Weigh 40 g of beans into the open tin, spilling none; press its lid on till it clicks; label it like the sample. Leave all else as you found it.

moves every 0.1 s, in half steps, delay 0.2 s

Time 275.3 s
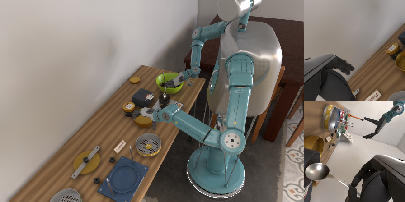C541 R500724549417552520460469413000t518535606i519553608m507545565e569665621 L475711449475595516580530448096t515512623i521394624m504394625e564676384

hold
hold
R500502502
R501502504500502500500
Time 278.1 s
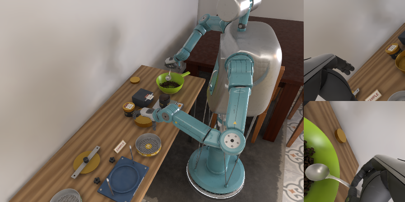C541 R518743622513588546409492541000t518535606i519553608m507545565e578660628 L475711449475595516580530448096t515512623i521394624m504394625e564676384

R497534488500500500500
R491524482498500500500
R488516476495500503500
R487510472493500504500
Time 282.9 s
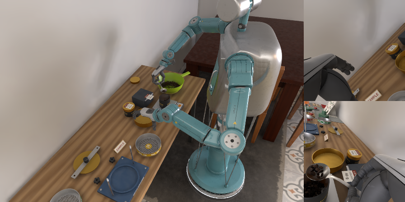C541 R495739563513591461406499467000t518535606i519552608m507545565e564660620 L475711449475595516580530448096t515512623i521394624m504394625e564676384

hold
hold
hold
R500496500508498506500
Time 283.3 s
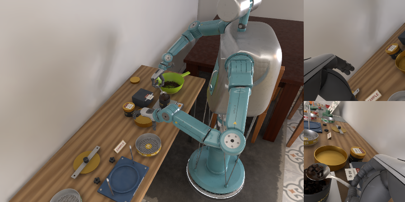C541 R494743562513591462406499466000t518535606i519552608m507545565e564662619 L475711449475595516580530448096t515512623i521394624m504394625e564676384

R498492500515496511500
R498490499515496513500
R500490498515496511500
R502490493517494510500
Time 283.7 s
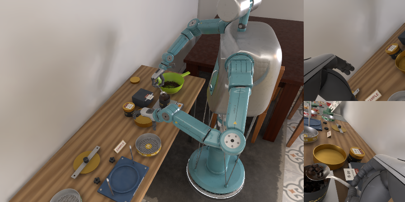C541 R494742562509594468407497464000t518535606i519552608m507545565e562659619 L475711449475595516580530448096t515512623i521394624m504394625e564676384

R502488493520494514500
R501488496523496519500
R500486498524498521500
R499486496524496521500e531540509
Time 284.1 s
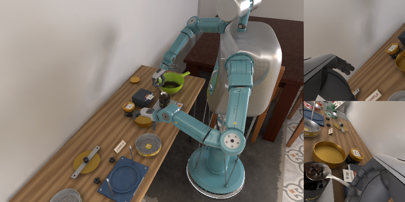C541 R494739562499599484409492459000t518535606i519552608m507545565e563657620 L475711449475595516580530448096t515512623i521394624m504394625e564676384

R499486494523496519500e525538502
R505484488531494525500e526546498
R514478480545490541500
R520474471553488551500
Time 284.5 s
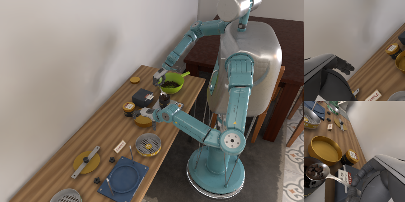C541 R493736561484599503412487454000t518535606i519552608m507545565e569666621 L475711449475595516580530448096t515512623i521394624m504394625e564676384

R524474463555488557500
R530480462553490557500
R536484460551490556500e508554463
R542488459551490558500e506554457
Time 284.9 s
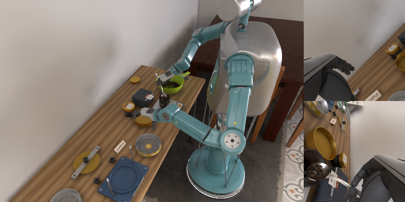C541 R497730555447577536424476440000t518535606i519552608m507545565e572678616 L475711448475595516580530448096t515512623i521394624m504394625e564676384

R545496458552488563500e511558450
R550506459553488565500e513558445
R552512461553488567500e513554441
R549516463548488562500e511546442
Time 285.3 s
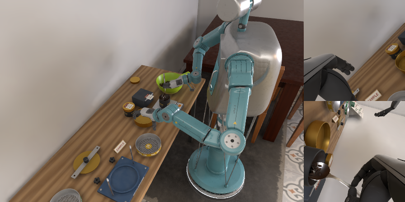C541 R506728547420529552441472424000t518535606i519552608m507545565e574690606 L475711448475595516580530448096t515512623i521394624m504394625e564676384

R542520471540490554500e508538447
R530518480528492540500
R516512490516496523500
R505504497506498509500
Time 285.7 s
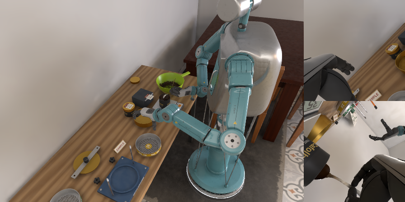C541 R515730540414480547457477413000t518535606i519552608m507545565e576698595 L475711448475595516580530448096t515512623i521394624m504394625e564677384

hold
R500500500500500500500
hold
hold
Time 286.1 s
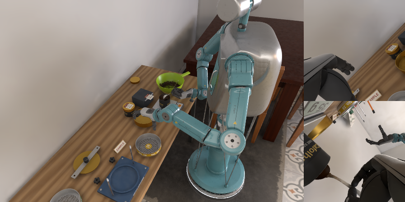C541 R515730540415475546459478412000t518535606i519552608m507545565e576699593 L475711449475595516580530448096t515512623i521394624m504394625e564676384

hold
R485488508488504482500
R461466524466510453500
R443454536450512430500e487444573
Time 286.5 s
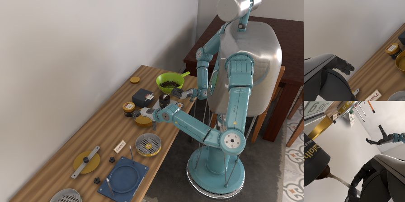C541 R515730540414477547458477412000t518535606i519552608m507545565e576699593 L475711448475595516580530448096t515512623i521394624m504394625e564676384

R441458543442512423500e481434575
R441470547438512424500e482430568
R444484549437512427500e485426563
R459490537449510442500e490438546
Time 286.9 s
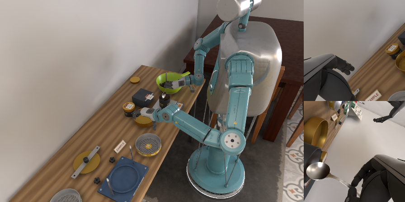C541 R502724550426546550435473429000t518535606i519552608m507545565e573685610 L475711449475595516580530448096t515512623i521394624m504394625e564677384

R484496518474506471500e497468521
hold
R500502500
R498502500500500500500
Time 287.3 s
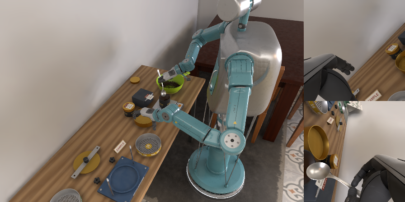C541 R498724554444573538425475439000t518535606i519552608m507545565e572677616 L475711449475595516580530448096t515512623i521394624m504394625e564676384

hold
hold
R505496519497504495500
R508490543491510490500
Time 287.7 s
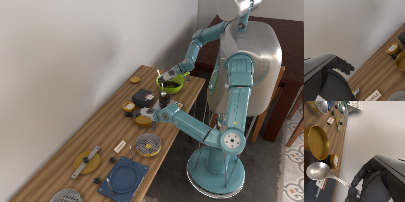C541 R498724554444573538425475439000t518535606i519552608m507545565e572677616 L475711449475595516580530448096t515512623i521394624m504394625e564676384

R513488577486516485500
R518490607483520480500
R522496626482522476500e563434563
R524504632482522476500i501497499e567434556
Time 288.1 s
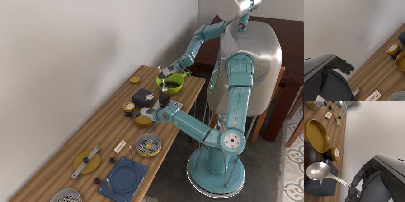C541 R500722566454581537418477447000t518535606i519552608m507545565e577673622 L475711448475595516580530448096t515512623i521394624m504394625e564676384

R522512635480522476500e569440545
R522518635480522476500e564448534
R521524629482522478500e549456523
R520530615482522478500
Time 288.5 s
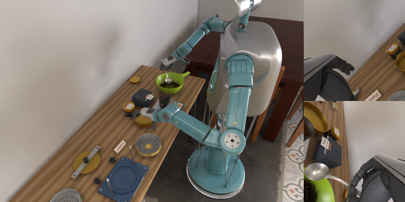C541 R507725598477593528407488466000t518535606i520552608m507545565e594657635 L475711448475595516580530448096t515512623i521394624m504394625e564676384

R514528585485518481500
R509522555490512486500
R505512528494506493500
hold
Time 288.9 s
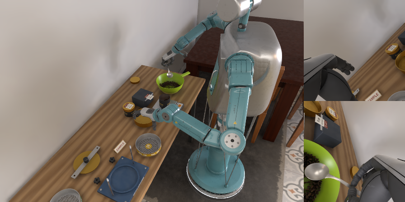C541 R511730617493598520402497479000t518535606i520552608m507545565e599652637 L475711449475595516580530448096t515512623i521394624m504394625e564676384

R500500500
hold
R498502499504500501500
R485516496518498508500
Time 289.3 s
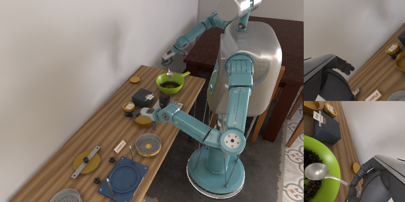C541 R512731618494598519402498480000t518535606i520552608m507545565e599652637 L475711448475595516580530448096t515512623i521394624m504394625e564676384

R469534493532498515500
R460552489540496519500
R462562487540496521500
R478558487529498516500
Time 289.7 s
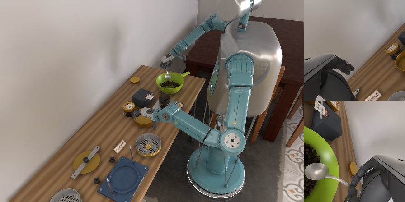C541 R506737617485591538403494477000t518535606i520552608m507545565e594660634 L475711448475595516580530448096t515512623i521394624m504394625e564676384

R495550489
R502542491504500501500
R503536489
R504526481498500500500
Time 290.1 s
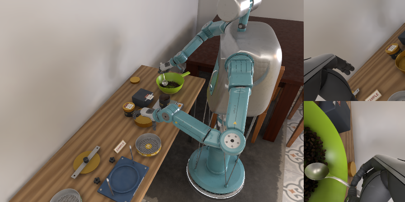C541 R503748616479585549403491476000t518535606i520552608m507545565e590670629 L475711449475595516580530448096t515512623i521394624m504394625e564676384

R506516476494500499500e492506494
R508508473494500499500
R506504472494500499500
R507506471493500498500
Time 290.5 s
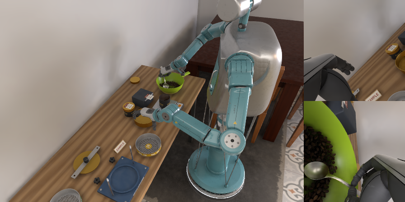C541 R504752611479586547403490476000t518535606i520552609m507545565e589672627 L475711449475595516580530448096t515512623i521394624m504394625e564676384

R506504474493500498500
R505506478487500497500
R503508485480500495500
R501510498474500494500
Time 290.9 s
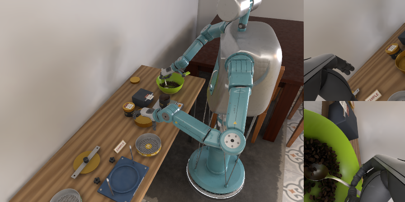C541 R505753606480588543403490476000t518535606i520552609m507545565e588673627 L475711449475595516580530448096t515512623i521394624m504394625e564676384

R499506504468500493500
R499500506467500492500
R499494506469500493500t501503499i500497497
R499486506472500494500
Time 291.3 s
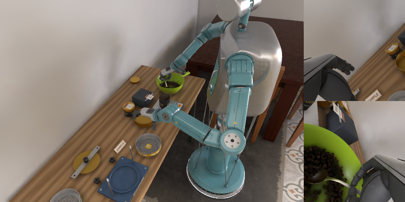C541 R505755604486597521403490479000t518535606i520553609m507545565e589670628 L475711449475595516580530448096t515512623i521394624m504394625e564676384

R502482508471500493500
R504476509469498491500
R509474512467500492500
R512470514469500493500
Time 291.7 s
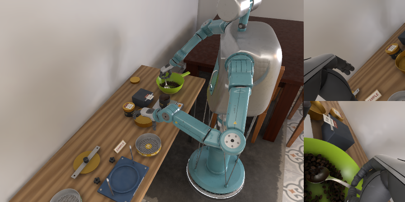C541 R506752605490600499402490480000t518535606i519553608m507545565e588662631 L475711449475595516580530448096t515512623i521394624m504394625e564676384

R514470515474500494500
R514468523474502496500e458424498
R516468531472502494500e475446498
R518472531473500492500e492468500
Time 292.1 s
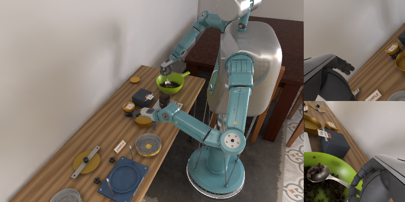C541 R508745608493597478402489483000t518535607i519553608m507545565e581647633 L475711448475595516580530448096t515512623i521394624m504394625e564676384

R514480523479500491500e500488502
R508488517486500493500e502498501
hold
hold
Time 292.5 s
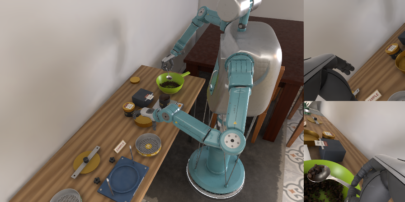C541 R512740612497593463402491484000t518535607i519553608m507545565e580643633 L475711449475595516580530448096t515512623i521394624m504394625e564677384

hold
hold
hold
hold
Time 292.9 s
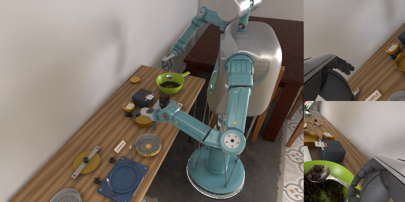C541 R512740612498593463402491484000t518535607i519553608m507545565e580643633 L475711449475595516580530448096t515512623i521394624m504394625e564676384

hold
hold
Re507506502
Re514512505
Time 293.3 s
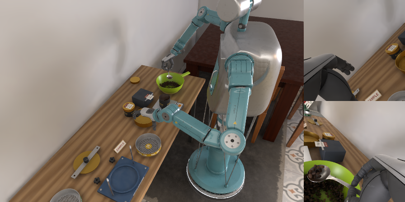C541 R512740612498593463402491484000t518535607i519553608m507545565e580643633 L475711449475595516580530448096t515512623i521394624m504394625e564676384

Re522516507
Re522518507
Re520518505
Re517516504
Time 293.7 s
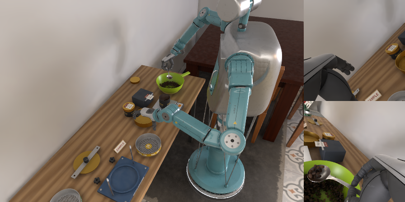C541 R512740612498593463402491484000t518535607i519553608m507545565e584646634 L475711449475595516580530448096t515512623i521394624m504394625e564677384

Re519518504
Re519520504
Re517518502
Re519518502
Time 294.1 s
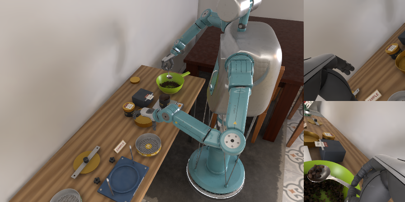C541 R512740612498593463402492484000t518535607i519553608m507545565e588650635 L475711449475595516580530448096t515512623i521394624m504394625e564677384

Re515520501
Re516520500
Re516520500
Re518520500
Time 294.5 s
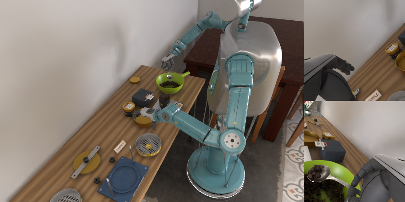C541 R511740612498593463402491484000t518535607i519553608m507545565e592654635 L475711449475595516580530448096t515512623i521394624m504394625e564676384

Re516522498
Re514524497
Re516522496
Re516524496
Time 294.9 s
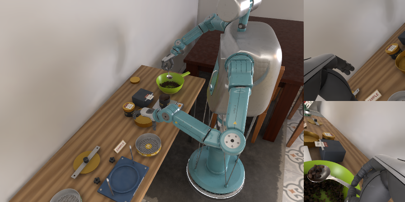C541 R512740613498593463402491484000t518535607i519553608m507545565e595658635 L475711448475595516580530448096t515512623i521394624m504394625e564676384

R500500498t500504498i500498499e515526494
Re513528493
Re515526492
Re514530490
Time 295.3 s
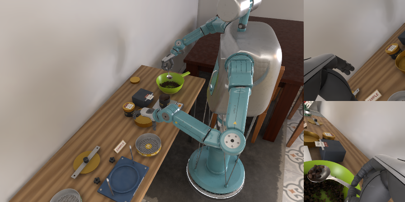C541 R512740612498593463402491484000t518535607i519553608m507545565e598662634 L475711449475595516580530448096t515512623i521394624m504394625e564676384

Re514532488
Re514532488
R497498505515498501500
R494494510535492500500e498486507
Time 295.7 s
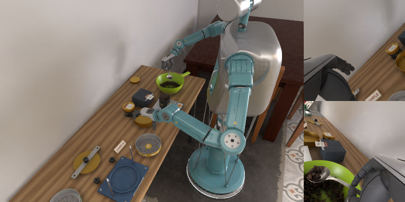C541 R512740612498593463402492484000t518535606i519553608m507545565e601670631 L475711449475595516580530448096t515512623i521394624m504394625e564676384

R493490512544490502500
R496494507540490503500
R495498505534490504500e500498500
R494500501532490505500e511534485
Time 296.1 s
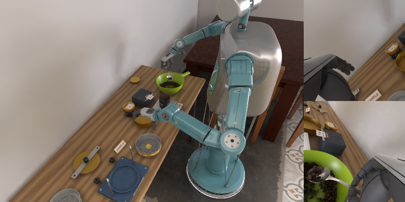C541 R511739615499599489403496477000t518535606i519553608m507545565e601667633 L475711448475595516580530448096t515512623i521394624m504394625e564676384

R496500501534492504500e518560473
R499502506534494504500e518558471
R499510504541492507500e514556466
R500522500549490509500e516562457
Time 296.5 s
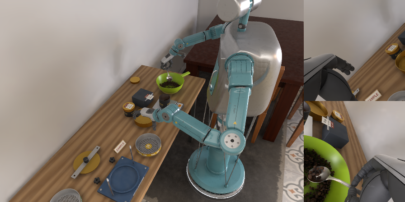C541 R510739617497599510404500471000t518535606i519553608m507545565e603673630 L475711449475595516580530448096t515512623i521394624m504394625e564677384

R501534496541492509500e516562455
R502542493522496507500e512552458
R504544491509498502500e509542463
R505538488e508536463
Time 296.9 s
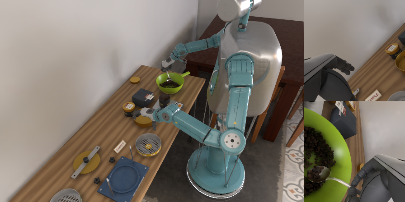C541 R510745617490592538406504466000t518535606i519553608m507545565e607688619 L475711448475595516580530448096t515512623i521394624m504394625e564676384

R506530484e508534465
R509518477498500499500e510530467
R510512475495500497500e511526469
R512506472493500498500t501504498i501496498e511524469
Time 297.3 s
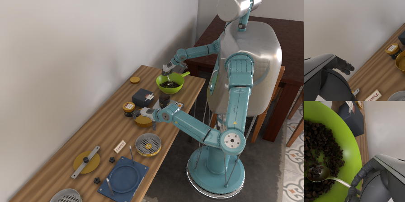C541 R511752614490592539406504466000t518536606i519553608m507545565e608696612 L475711449475595516580530448096t515512623i521394624m504394625e564676384

R512504472493500498500e511524469
R512504472495500497500e510524467
R509506477491500496500e505520470
R506508484484500494500e496514476
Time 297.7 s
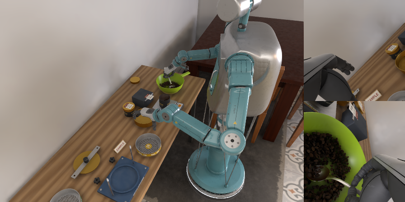C541 R514753608492594534406505466000t518535606i519553608m507545565e611701605 L475711449475595516580530448096t515512623i521394624m504394625e564676384

R502510493477500489500e487504491
R500508500472500488500e477494508
R499504504470502487500e476490518
R497496505470502487500
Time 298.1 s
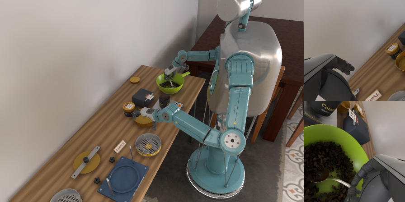C541 R515755605498598519407505465000t518535606i519553608m507545565e608702603 L475711448475595516580530448096t515512623i521394624m504394625e564676384

R497490505470500489500
R497484505472500488500
R496478507472500488500
R494474510470500487500
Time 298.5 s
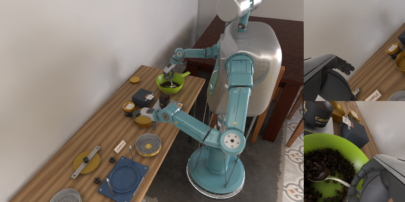C541 R515754606506600500407505464000t518535606i519553608m507545565e604700605 L475711449475595516580530448096t515512623i521394624m504394625e564677384

R491470513468500487500
R488464517470500487500
R484462520470500487500
R485466522472500486500e447466517
